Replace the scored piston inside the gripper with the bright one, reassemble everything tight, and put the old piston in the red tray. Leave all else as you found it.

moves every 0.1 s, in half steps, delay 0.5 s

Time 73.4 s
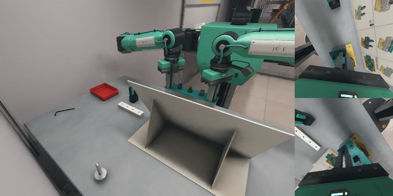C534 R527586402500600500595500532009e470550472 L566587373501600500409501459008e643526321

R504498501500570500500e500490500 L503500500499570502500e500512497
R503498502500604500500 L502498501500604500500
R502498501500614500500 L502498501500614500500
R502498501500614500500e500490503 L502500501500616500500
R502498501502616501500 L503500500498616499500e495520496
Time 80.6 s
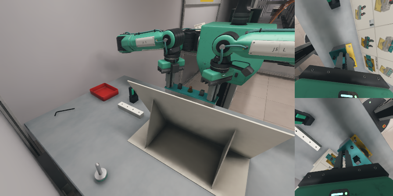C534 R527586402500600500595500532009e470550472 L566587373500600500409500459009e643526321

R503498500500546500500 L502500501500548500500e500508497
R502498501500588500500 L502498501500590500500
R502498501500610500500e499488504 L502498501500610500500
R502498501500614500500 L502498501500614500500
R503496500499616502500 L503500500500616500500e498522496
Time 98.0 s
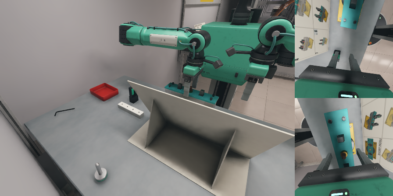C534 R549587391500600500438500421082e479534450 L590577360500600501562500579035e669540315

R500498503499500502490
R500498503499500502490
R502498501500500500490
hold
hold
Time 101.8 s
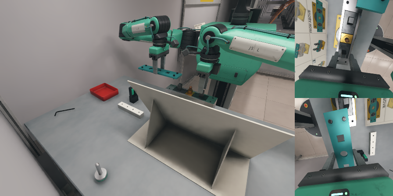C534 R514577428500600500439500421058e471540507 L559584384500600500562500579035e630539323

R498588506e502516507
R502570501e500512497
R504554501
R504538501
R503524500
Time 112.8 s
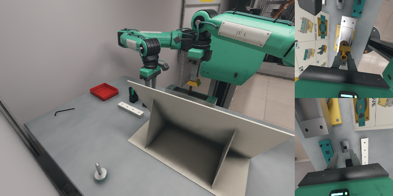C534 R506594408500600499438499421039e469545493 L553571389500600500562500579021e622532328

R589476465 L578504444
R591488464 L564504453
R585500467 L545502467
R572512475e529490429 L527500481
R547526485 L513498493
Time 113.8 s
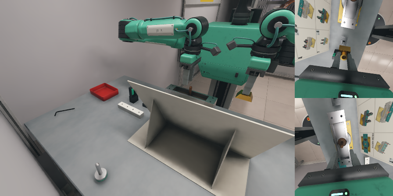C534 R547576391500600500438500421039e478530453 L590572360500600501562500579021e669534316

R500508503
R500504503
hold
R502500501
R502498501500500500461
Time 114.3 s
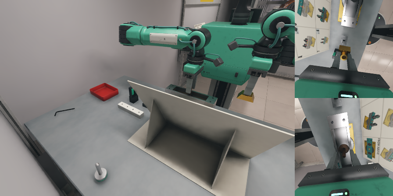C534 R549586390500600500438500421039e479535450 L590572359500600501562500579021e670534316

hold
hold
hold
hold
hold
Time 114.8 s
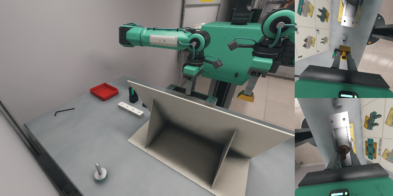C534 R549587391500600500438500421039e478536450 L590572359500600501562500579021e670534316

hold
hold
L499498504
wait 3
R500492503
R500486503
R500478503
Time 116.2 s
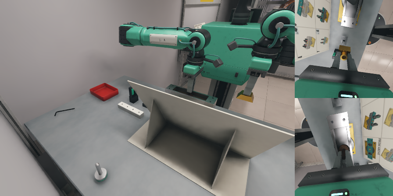C534 R549586391500600500438500421011e479535450 L590572360500600501562500579021e670534316

R475458513500506500500
R448466526500512500500
R421480538500520500500
R405494546500524500500
R398504548500528500500e471520601
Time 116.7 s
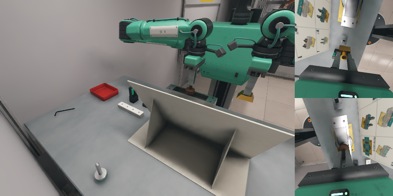C534 R549576391500600500438500421011e479531451 L590572360500600501562500579021e670534316

R400506549502528501500e476520600
R401508548500528503500e483518598
R401510548500528503500
R401512548502528501500
R401514548500526500500
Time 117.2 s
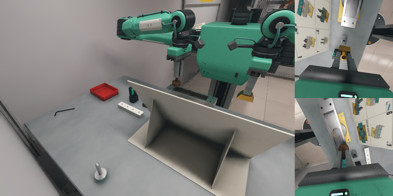C534 R531571399501600500427500432011e474530467 L590572360500600501562500579021e670534316

R402516546500526500500
R402516546502528501500
R402516546500528503500
R402518546500528503500e510514560
R405520546500526500500e510514556
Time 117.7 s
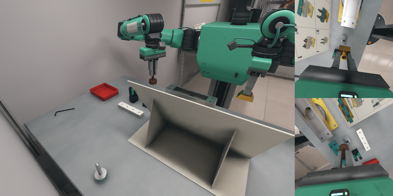C534 R505574411501600500412501453011e470536492 L590572360500600501562500579021e670534316

R406520544500526500500e510512546
R405522546500528503500
R405522546500528503500
R405524546500528503500
R407528542500526500500
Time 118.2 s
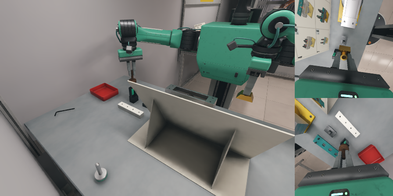C534 R478579423501600500403501476011e471542512 L590572360500600501562500579021e670534316

R412530539500524500500
R421532538500520503500
R437530530500516503500
R457526520499510502500
R477518510e498500496
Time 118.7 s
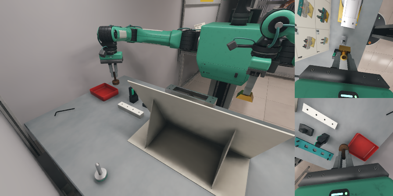C534 R452586435500600500400500501011e474546523 L590572360500600500562500579021e670535316

R494512505502502501500e498496493
hold
R503498500
hold
hold
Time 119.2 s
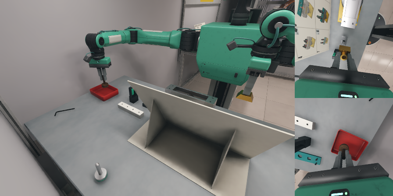C534 R435595443500600500401500515011e475549526 L589572360500600500562500579021e670535316

hold
hold
hold
R506496499
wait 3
R502506501
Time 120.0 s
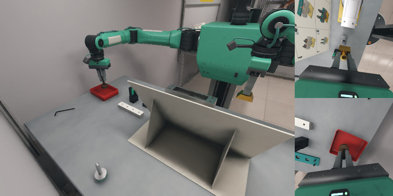C534 R434596443500600500401500516011e475548526 L590572360500600500562500579021e670534316

R502518501
R503530502
R504538501
R503538500
R503532500
R502522501
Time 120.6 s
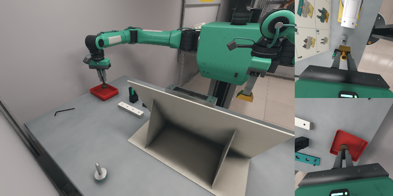C534 R434597443500600500401500516011e475549526 L590572360500600500562500579021e670534316

R503514502
R503508502
R504506501
hold
R503502500
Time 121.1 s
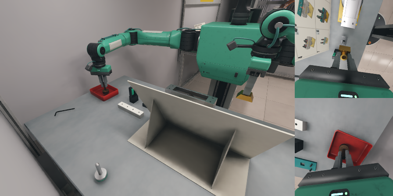C534 R434606443500600500401500516011e475551526 L590572360500600500562500579021e670534316

R503502500498500499500
hold
hold
R503502500500500500527
hold
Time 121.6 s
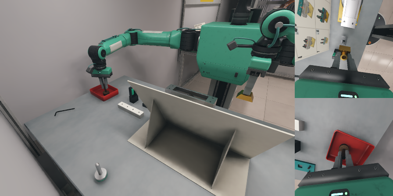C534 R434609443500600500401500516011e475551526 L590572360500600500562500579021e670534316

hold
hold
R503494502
R503486502
R503474500
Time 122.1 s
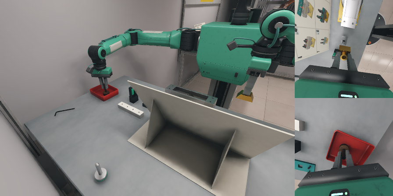C534 R434609443500600500401500516023e475551526 L590572360500600500562500579021e670534316

R503454500
R499442494
R487448467497498500500e488484463
R475466433493496502500e480486440
R468478410488494503500e477488422
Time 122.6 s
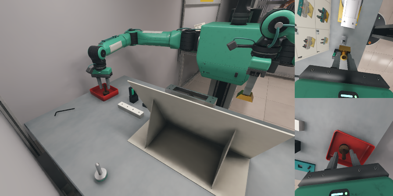C534 R434609443500600500401500516038e475551527 L590572360500600500562500579021e670534316

R467486402483492502500e479496421
R469488399483492502500e483494417
R474490395483492502500
R480492394482492504500
R486492393480492503510
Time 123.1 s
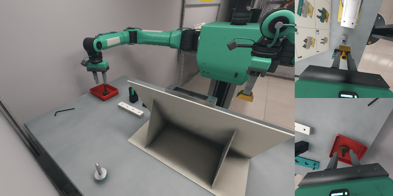C534 R431598436500600497401500515038e473548520 L590572360500600500562500579021e670534316

R491494393480492503500
R495494391482494501500
R501494390482494501500
R508494390482492501500e509506416
R517496392482492501500e512502418
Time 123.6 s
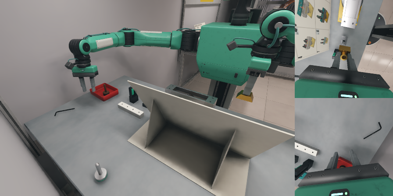C534 R423595409499599483400501508038e469547500 L590572360500600500562500579021e670535316

R523496394482492501500
R529498396482492501500
R534496395482492501500
R542498399482494501500
R547498402482494501500
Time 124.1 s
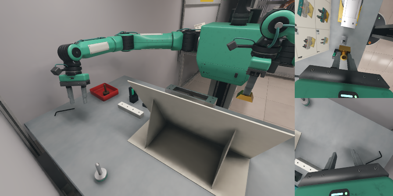C534 R421594381501594467400501501048e469549478 L590572360500600500562500579021e670534316

R553500404481492498500e525512434
R558500408481492498500
R564500410481492498500
R568502414483492499500
R570502418484494498500
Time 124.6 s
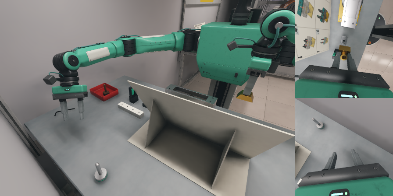C534 R429594353503588453400500494048e473552460 L590572360500600500562500579021e670534316

R572502422486496499500
R567504433488496499500e530512450
R558504446493496500500e528504456
R542508464
R529510479
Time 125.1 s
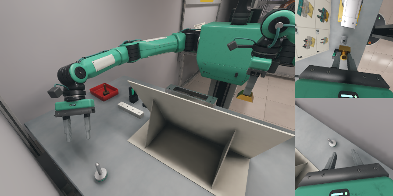C534 R443594328509580440401500486048e479556445 L590572360500600500562500579021e670534316

R514504491
R506500499
hold
hold
R500498503
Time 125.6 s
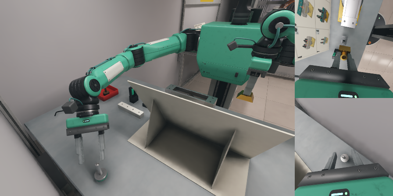C534 R459596311511575434401500483048e486558435 L590572360500600501562500579021e670534316

hold
R502500504
R502512504
R501526506
R499536504
R499538504
R501532506
R501522506
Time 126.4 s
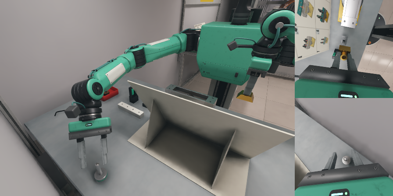C534 R460598310511574434401500483048e487559434 L590572360500600501562500579021e670534316

R502508504
R503502502
hold
R500498503500500500460
R500498503500500500460
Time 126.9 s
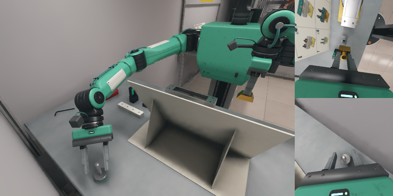C534 R460607310511574434401500483048e487564434 L590572360500600501562500579021e670534316

R502498504500500500460
hold
hold
hold
hold
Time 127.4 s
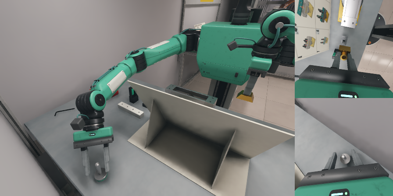C534 R460608310511574434401500483040e487565434 L590572360500600501562500579021e670534316

hold
hold
hold
R501498506
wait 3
R500490503
R500482503
R502472501
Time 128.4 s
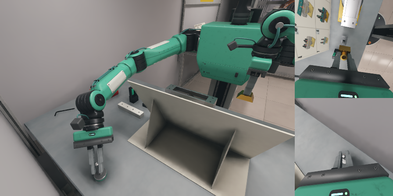C534 R460608311511574434401500483011e487565434 L590572360500600501562500579021e670534316

R501464506
R487464523500498500500e492482511
R470468545500494500500e481486528
R460470572498490499500e467490550
R462462589498488499500e461496568
R472456599500486500500e461494581
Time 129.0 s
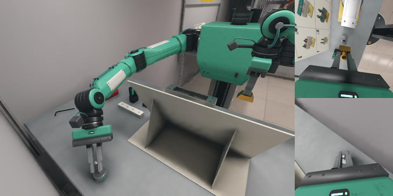C534 R460606311511575434401500483011e487564434 L590572360500600501562500579021e670534316

R488458604500486500500e462496589
R505458602500486500500e467494593
R520458603500486500500e471494594
R535460599501486498500e478490594
R546460598501486498500e484492591
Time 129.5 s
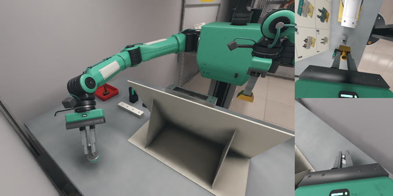C534 R452597324515574435403500477011e479560446 L590572360500600501562500579021e670534316

R557462594500484500500e489492587
R566466588500484500500e494494581
R573468583501486498500e497492573
R577468577501486498500e501494568
R584470571500486497500e502492560
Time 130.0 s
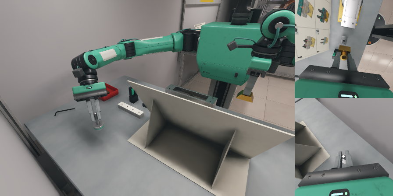C534 R454587350523574437406500466011e470558473 L590572360500600501562500579021e670534316

R590472566498484499500
R595474560500484500500
R599476555500486500500
R602478550501486498500
R604480544501486498500e503490522
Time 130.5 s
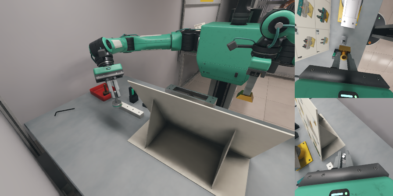C534 R471579373530575440411500455011e469556496 L590572360500600501562499579021e670534316

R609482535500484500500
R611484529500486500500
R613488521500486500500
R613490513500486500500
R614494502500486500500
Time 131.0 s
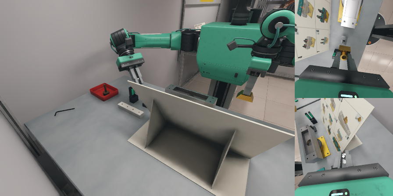C534 R495573388537574444417500444011e470554509 L590572360500600501562500579021e670535316

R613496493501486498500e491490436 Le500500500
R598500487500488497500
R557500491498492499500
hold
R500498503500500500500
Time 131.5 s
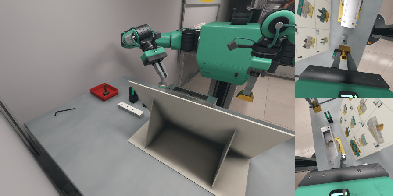C534 R523570395544575450425500434011e470552507 L590572360500600500562500579021e670534316

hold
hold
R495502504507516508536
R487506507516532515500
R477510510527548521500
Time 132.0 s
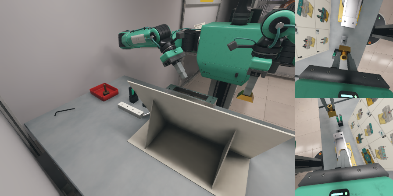C534 R542571393548574453430500428000e469551495 L590572359500600501562500579021e670534316

R467514513536560522500
R455520516540568520500
R447524517543568516500e507456455
R442528516546566510500
R441528515546566505500
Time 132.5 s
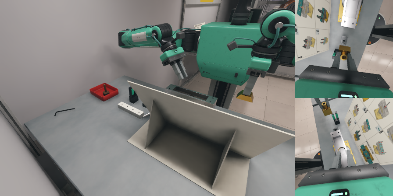C534 R540571393539579453423500437030e469548494 L590572360500600501562500579021e670534316

R440530512546568500500
R442528511546568495500
R443530509544566488500
R442530506542566482500e501512483
R441532505540568478500e498520493
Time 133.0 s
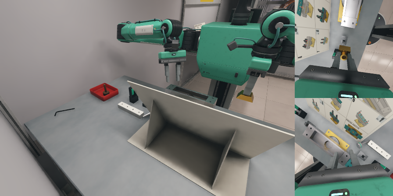C534 R528577397504596474401501490036e470537484 L590572360500600500562500579021e670534316

R442530501537566475500e497524498
R443532499531566469500
R442532496528566466500
R444534495521560466500
R446534494515552471500
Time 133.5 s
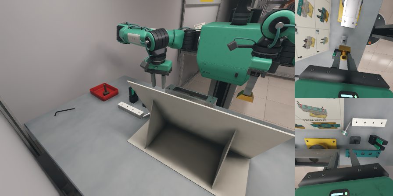C534 R512586399509599513413501550036e470538477 L590572360500600501562500579021e670534316

R455532493509538479500
R465530493504526485500
R479524494502512491500
R487518497
R496508499
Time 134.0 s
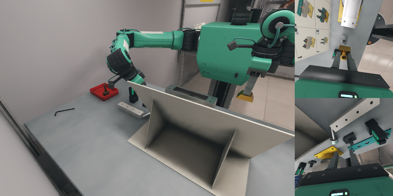C534 R496594398548584523456500590036e469546478 L590572360500600500562500579021e670534316

R502502501
hold
hold
hold
hold
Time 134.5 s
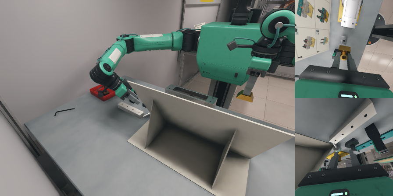C534 R487602396563576515476500597036e469553479 L590572360500600500562500579021e670534316

hold
R503498500
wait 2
R503498500
hold
R502498501499498502500
R502494501496488509500e503488490
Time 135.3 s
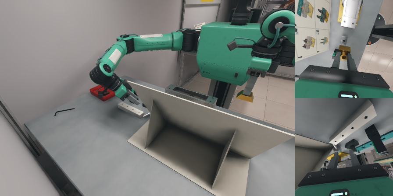C534 R487602396563576516476500597036e469553479 L590572360500600500562500579021e670534316

R502488501491472516500
R506482499483454522500
R510480500477444527503
R516478499469438527500e502472494
R522478497466436522500
R530486497464434518500
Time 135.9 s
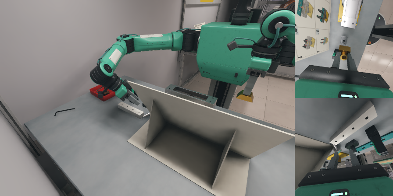C534 R487602396560578517473501596036e469552478 L590572360500600500562500579021e670534316

R534496495462434514500
R534506495462436506500
R532510497462434501500e497512528
R530514497460434497500
R528514496460434492500
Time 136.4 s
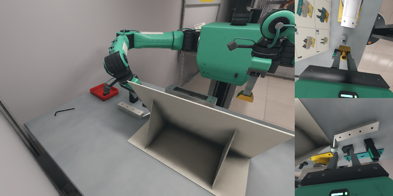C534 R490598395532593520429509570039e470546477 L590572360500600501562499579021e670534316

R528520496466438489500
R525522497470446487500
R518520499478460489500
R513520500486474492500
R514526498494486495500
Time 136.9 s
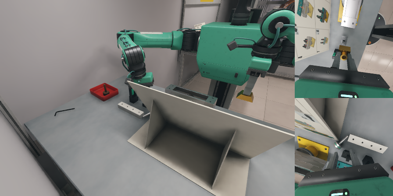C534 R498599394519598500403519512039e469548485 L590572360500600501562500579021e670534316

R515534497e500508490
R514532495e500508490
R510524497e500510493
R508518499e500508493
R507514500
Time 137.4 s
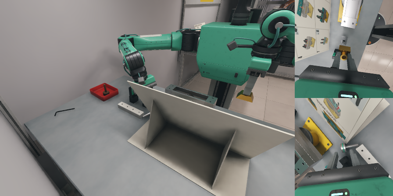C534 R503605393531594487410525465039e468555491 L590572360500600501562500579021e670534316

R504506501
R504502501499500502461
hold
R502498501500500500500
hold
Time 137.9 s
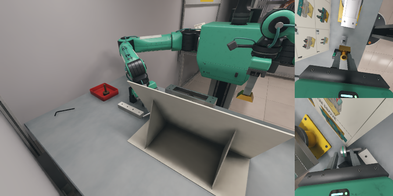C534 R506613392532594487411525463039e469558489 L590572360500600500562500579021e670534316

R502498501
hold
hold
hold
hold
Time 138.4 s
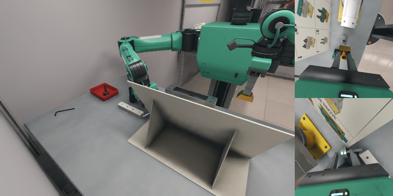C534 R506614392532594487411525463039e469558489 L590572360500600501562500579021e670534316

hold
R503492502
R505482504
R508470503
R506462505500502500500
R501462506500508500500
R490466507500516500500
